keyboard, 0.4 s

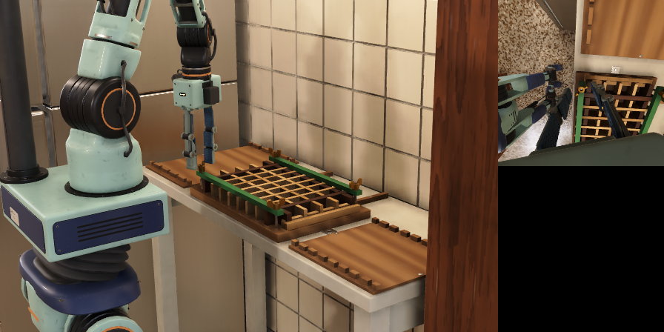R -122 501 1719, 0 100 0, 62 0 78, 48. Base. Camera 590, -1 29 96, 100 3 0

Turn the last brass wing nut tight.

> d1 s1 q48
